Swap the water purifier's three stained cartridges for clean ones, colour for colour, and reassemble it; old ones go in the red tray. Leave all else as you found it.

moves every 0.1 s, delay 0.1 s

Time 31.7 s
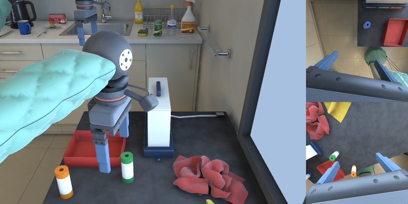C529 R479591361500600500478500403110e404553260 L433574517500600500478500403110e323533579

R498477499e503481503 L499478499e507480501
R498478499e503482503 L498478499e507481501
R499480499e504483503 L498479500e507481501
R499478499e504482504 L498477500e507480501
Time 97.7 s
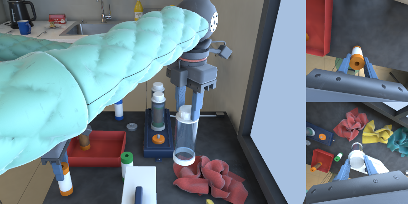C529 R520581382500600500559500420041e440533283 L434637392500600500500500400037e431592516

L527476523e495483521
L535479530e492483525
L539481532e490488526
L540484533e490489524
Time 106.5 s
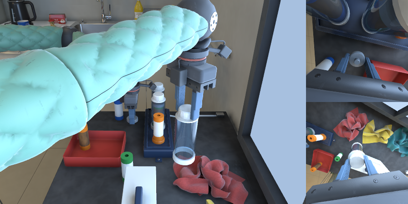C529 R520581382500600500559500419041e440533283 L479644474500600500500500400046e394583568

L511459470e530487476
L516460471e531485474
L520463472
L524467474
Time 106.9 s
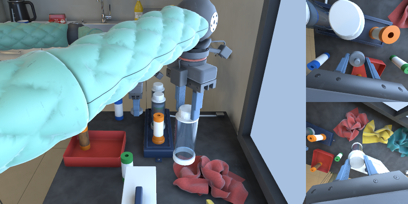C529 R520581382500600500559500420041e440533283 L486624459500600500500500400046e405577559

L527474478
L531481481
L533486483
L525492487
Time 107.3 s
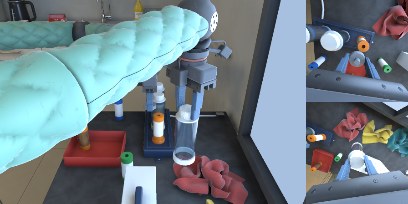C529 R520581382500600500559500420041e440533283 L499614450499600500500500400046e416573548

L515495492
hold
L500497500
L499498501
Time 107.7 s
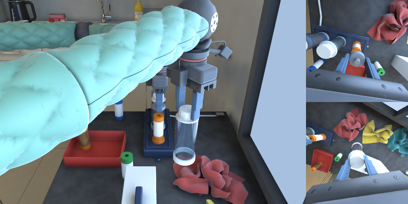C529 R520581382500600500559500420041e440533283 L505613446500600500500500400046e421571541

hold
hold
hold
L499499501
hold
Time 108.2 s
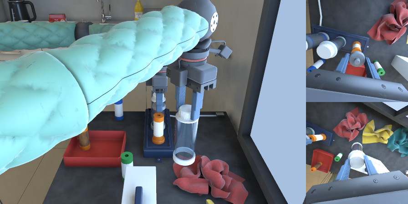C529 R520581382500600500559500419041e440533283 L505613447500600500500500400046e421571541

L499499501
hold
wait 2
L498504500
L498511501e502506496
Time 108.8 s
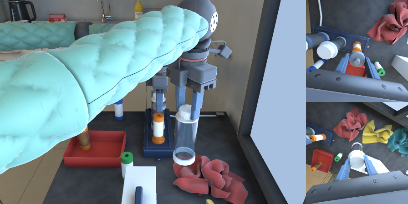C529 R520581382500600500559500420041e440533283 L505613447500600500500500400046e421572541

L499517501e502510495
L499519501e502511495
L498517500
L499510500
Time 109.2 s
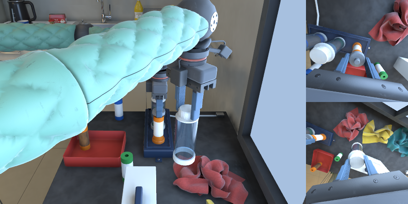C529 R520581382500600500559500420041e440533283 L505621447500600500500500400046e421574542

L499503500
hold
hold
hold
L499499500500500500514
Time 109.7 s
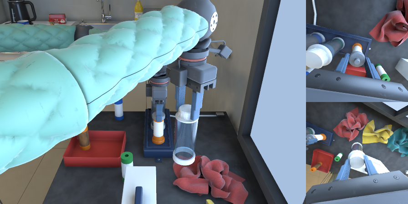C529 R520581382500600500559500420041e440533283 L505623447500600500500500400046e420575542

hold
hold
hold
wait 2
L499495500
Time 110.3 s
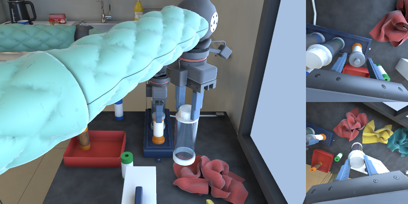C529 R520581382500600500559500420041e440533283 L505624447500600500500500400060e420576542

L499488500
L499478500
L499468500
R498498503 L498466504
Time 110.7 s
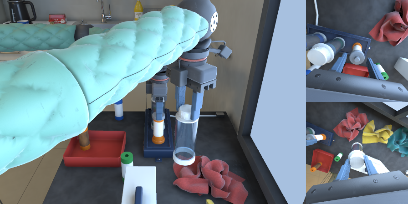C529 R520581382500600500559500420041e440533283 L505619447500600500500500400060e421574542

R497498508 L498471511
R495498518500499500500 L499481523e496491507
R492497529500497500500 L499491535
R489497540499496499500 L499495546
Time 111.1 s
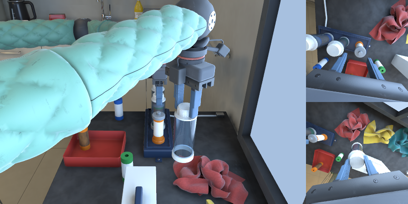C529 R519581386500600500560501420041e441533285 L505607452500600500500500400060e419568545

R488497546499497499500e515499537 L498498552
R487496550500496500500e515500540 L498498556
R487496548501496500500e514501540 L498498555
R487498548501496500500 L499498554
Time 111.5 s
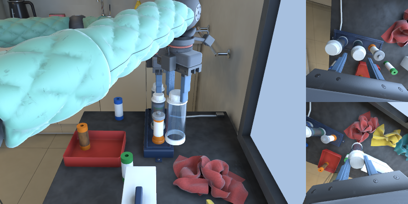C529 R515580405500600499564499423041e446531298 L505607474500600500499500400060e409567556

R488497547500496500500 L499498552
R488497546500496500500 L499498553e482499516
R488497548500496500500 L499498555e483497515
R488497545501496500500 L498497553
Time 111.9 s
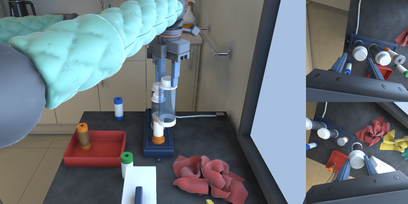C529 R510580427500600499569500428041e451530314 L505607498500600500500500400060e399567567

R489499540501497500500 L498497553
R492501529500498499500 L499497550
R494502518500498499500 L499497547
R496501508 L499498536e494499504
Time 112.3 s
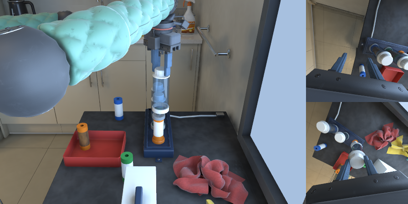C529 R506580445500600499572499431041e453530329 L505606522500600499500499400060e390566574

R498500501 L499498524
R499499499 L499497512
L499497504
L499498500
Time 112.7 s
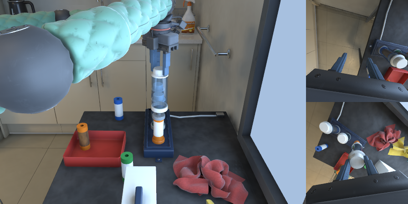C529 R505581447501600500573499432041e453531330 L505606535500600500500500400060e386565577

hold
hold
L499498499
hold
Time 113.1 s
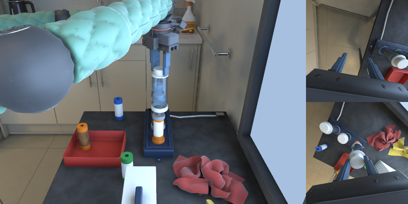C529 R505581448501600500573499432041e453531331 L505606535500600500500500400060e385565577

R499498497 L499497497
R499498496
hold
hold
hold
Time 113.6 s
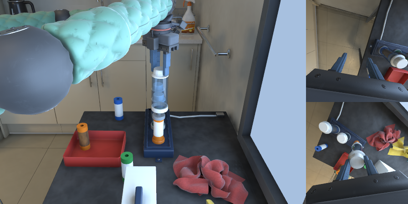C529 R505581447501600500573499432041e453531330 L505606534500600500500500400060e386565577

R498504500
R498511500500500501500
R498518500
R498523499e503515507
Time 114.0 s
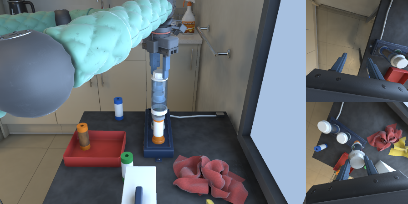C529 R505584447500600500573500432041e454532330 L505606535500600500500500400060e386565577

R498531499e503518506
R499535499
R499538498
R499536499
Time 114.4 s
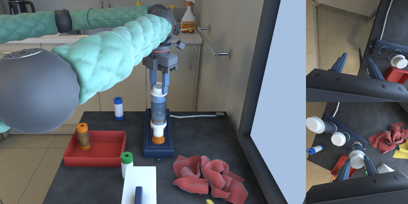C529 R505599447499600500573500432041e455538330 L505606535500600500500500400060e386565577

R499529499
R499520499
R498513499
R498509499500504500500
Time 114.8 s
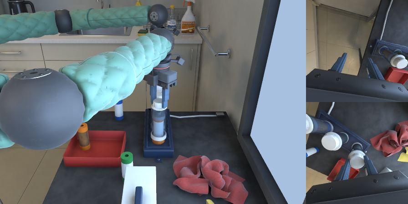C529 R505612447500600500573500432041e455546330 L505606535500600500500500400060e386565577

R499503499500523500500
R499500499501544500500
R499500499500553500500e500500507
R499500499500554500500
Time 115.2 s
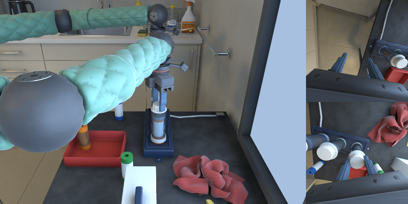C529 R505613447499600500536500407041e456547330 L505606535500600500500500400060e386565577

R499500499500554500500
R499500499500556500500
R499500499500555500500
R499500499500556500500e501499510
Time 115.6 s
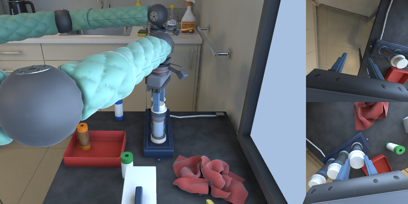C529 R505614447499600500455500411041e455544330 L505606535500600500500500400060e386565577

R499500498500554500500
R499500498499555500500
R499500498499555500500
R498500498499555500500
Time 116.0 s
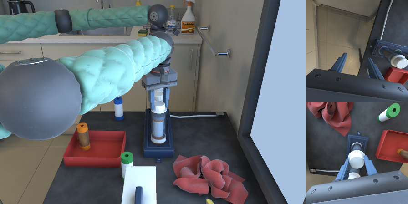C529 R505614447500600501404500473041e455542330 L505606535500600500500500400060e386565577

R498500498499555500500e501498512
R498500498499554500500
R498500498499555501500
R498500498499555501500e500498510
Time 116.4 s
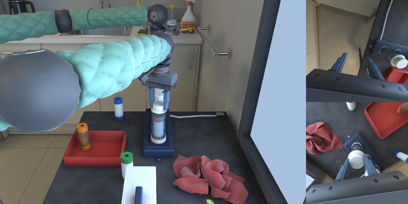C529 R505614447500600500415500553041e455539331 L505606535500600500500500400060e386565577

R498500498500555501500
R498500498500555501500
R497500498500554501500
R497500499500556501500
